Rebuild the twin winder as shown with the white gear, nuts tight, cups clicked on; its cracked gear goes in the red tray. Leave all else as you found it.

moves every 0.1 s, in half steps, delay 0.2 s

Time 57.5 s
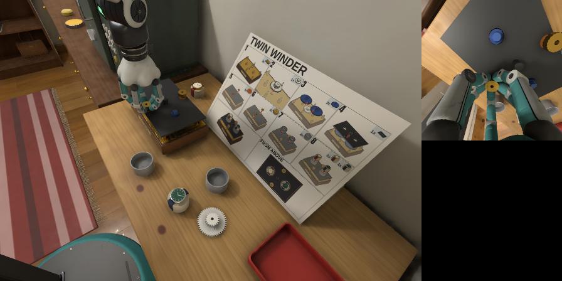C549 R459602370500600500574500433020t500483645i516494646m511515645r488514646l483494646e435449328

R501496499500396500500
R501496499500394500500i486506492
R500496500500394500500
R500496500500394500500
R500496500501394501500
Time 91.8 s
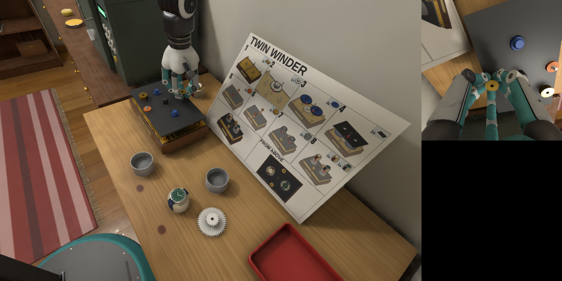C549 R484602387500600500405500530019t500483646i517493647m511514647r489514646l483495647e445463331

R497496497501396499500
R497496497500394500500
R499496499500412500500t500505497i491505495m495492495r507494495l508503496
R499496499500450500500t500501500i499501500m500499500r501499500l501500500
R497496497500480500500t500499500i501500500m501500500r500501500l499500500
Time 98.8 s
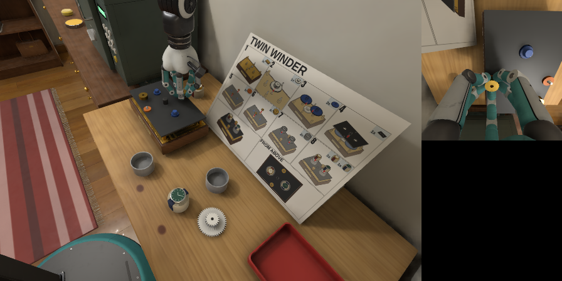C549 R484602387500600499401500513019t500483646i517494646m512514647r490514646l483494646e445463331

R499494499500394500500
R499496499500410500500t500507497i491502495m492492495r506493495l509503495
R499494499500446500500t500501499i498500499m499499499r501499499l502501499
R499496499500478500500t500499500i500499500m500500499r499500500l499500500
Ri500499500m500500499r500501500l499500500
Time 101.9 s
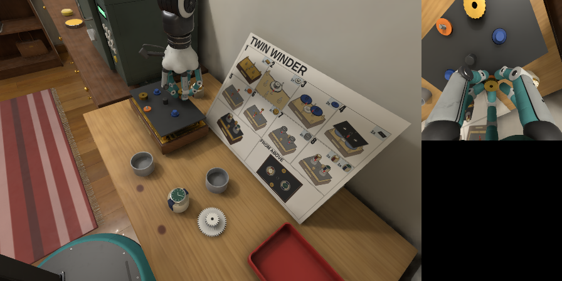C549 R483602387500600499592500540030t500477647i522492647m514519647r487519646l477493647e445463331

R500498497500604500500
R500498497501604501500
R499498499500606500500
R497498497500606500500
R497498497500604500500
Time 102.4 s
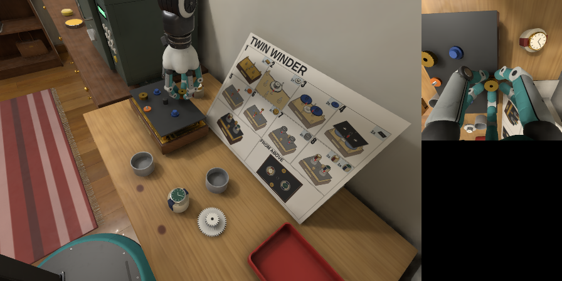C549 R484602387500600499578500438030t500477647i522492647m514519647r487519646l477493647e445463331

R500496497501604499500
R500496497501606499500t500501500i500501500l501500500
R500498497500606500500t500504500i496502500m497497500r502497500l504501500
R499498499500604500500t500505500i495502500m497496500l505501500
R499498499500580500500t500505500m497496500r502497500l505502500
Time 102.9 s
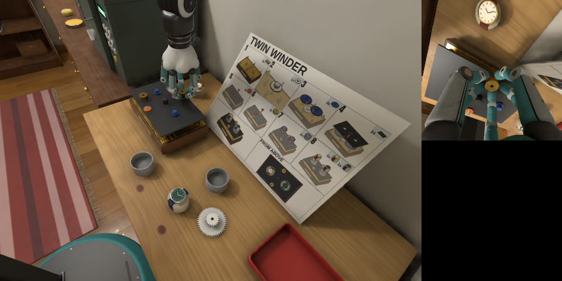C549 R484602387500600500492500400027t500479647i521493647m513518647r488518646l479493647e445463331

R497498497500542500500t500505500i495502500m497496500r502496500l505502500
R499498496500488500500t500500499i495502500m499500499r499500500l505502500
R499498496500434500500t500503498i497501498m497496497r501497498l504501498
R497498497500404500500t500507496i491502494m494491494r505493495l509503494
R497498497500396500500t500511495i486503491m491487492r509489493l514506491
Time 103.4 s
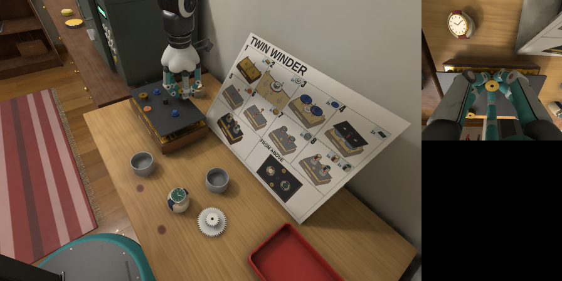C549 R484602387500600500487500401023t500482646i517495648m512517647r488516646l483493648e445463331

R499498496500394500500t500511495i484503491m490486492r510489493l515508491
R500496497500394500500l514508491
R500496497500394500500
R500496497500394500500
R500496497500394500500i485502492m491488492
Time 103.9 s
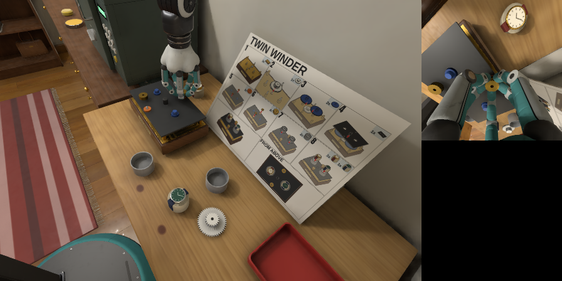C549 R483602387500600500581500441020t500483646i517496646m511515647r489515646l484493646e445463331

R500496497501396501500
R500496497501396501500
R501496499500394500500l514509491
R501496499501394499500
R500496500501394499500
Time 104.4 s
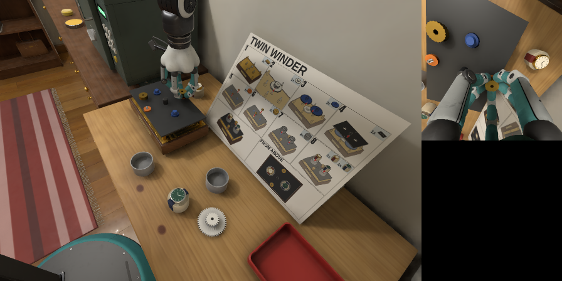C549 R483602386500600500597500525020t500483646i517495646m512515646r489515646l484493646e445463331

R500496500500394500500
R500496500500394500500
R500496500500396500500i484501492r510490493l513510491
R500496500501396499500
R500496500501394499500
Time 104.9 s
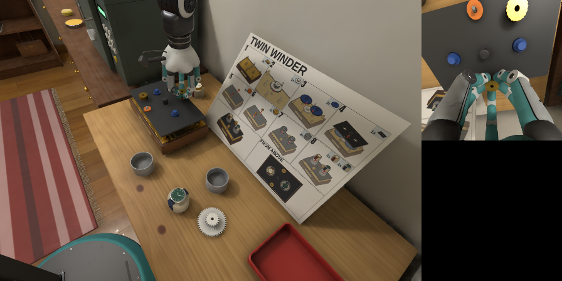C549 R484602386500600500524500597020t500483646i516495646m512514646r490515646l484494646e445463331

R500496500500394500500
R499496501500394500500
R499496501500394500500
R497496500501396499500
R497496500501396499500
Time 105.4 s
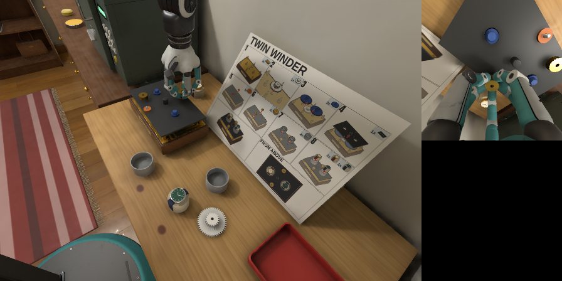C549 R484602386500600499440500580020t500483647i517494647m512514646r490515646l484494646e445463331

R497496500500394500500
R497496500500394500500i484502491m489490492r508490493
R497496500500394500500
R497496500500394500500
R496496498500394500500
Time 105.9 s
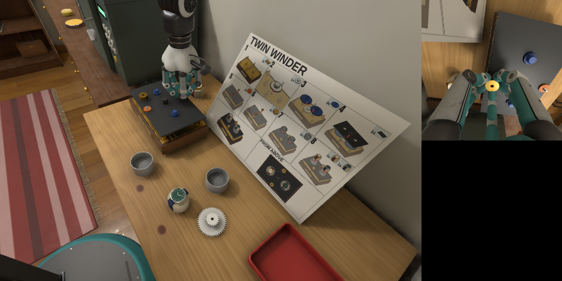C549 R484602387500600499401500485020t500483646i517494647m512514647r490515646l484495646e445463331

R497496497501406501500t500507496i489501494m493493495r505493495l509506494
R497496497501442501500t500502499i497500499m498498499r501498499l502501499
R497496497500476500500t500499500i501500500m501500500r500501500l499500500
hold
Rt500499500i500499500m500501500r500501500l499501500
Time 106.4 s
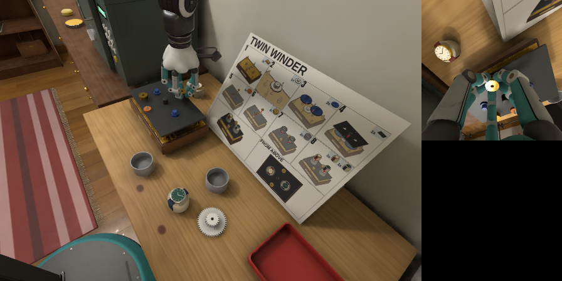C549 R484602387500600500424500435022t500482647i518494647m513515647r489516646l483493647e445462331

Ri500499500m500501500
Rt500497499i503498499m502503499r498503500l497499499
Rt500496499i504498499m502503499l496499499
Rr499502500
R499498499500504500500t500498500i502500500m500501500r499500500
R499498499500538500500
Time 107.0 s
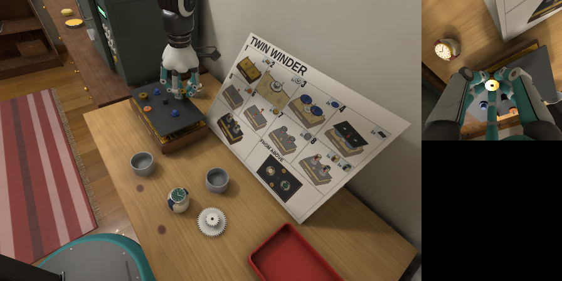C549 R483602387500600500424500435030t500477646i522492646m515519646r488519646l478493646e445462331

R500498497501580499500m499500500
R500498497501600499500
R499496496500604500500
R497498497501604501500r499501500
R499498499500604500500
